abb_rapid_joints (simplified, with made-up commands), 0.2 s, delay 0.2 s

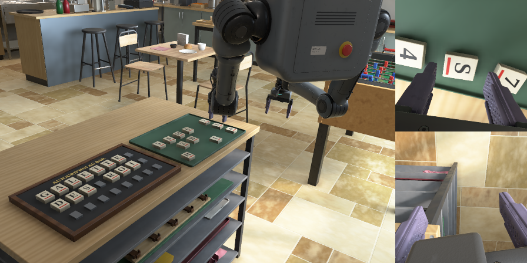R joints 11 1 -1 89 10 -96 32, 508 -265 58, 7 0 -100, -67 -74 -5, 94. L joints 22 -8 -24 72 17 -95 -41, 526 52 56, 0 0 -100, 76 65 0, 60. Torso joints 559. Base. Camera -928 718 688, 85 -33 -41, -34 -94 5
T_ROB_R: MoveAbsJ [10.7,1.2,-0.5,89.4,10.2,-96.0,32.5], v10, fine, tool0;
T_ROB_R: g_MoveTo 94.0;
T_ROB_L: MoveAbsJ [21.9,-8.4,-23.7,71.9,16.6,-95.4,-41.1], v10, fine, tool0;
T_ROB_L: g_MoveTo 60.4;
Set_torso [558.6];
Set_base [0.0,0.0,0.0];

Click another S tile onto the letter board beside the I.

T_ROB_R: MoveAbsJ [10.7,1.2,-0.5,89.4,10.2,-96.0,32.4], v10, fine, tool0;
T_ROB_L: MoveAbsJ [21.5,-8.8,-23.1,70.1,16.3,-93.2,-41.2], v40, fine, tool0;
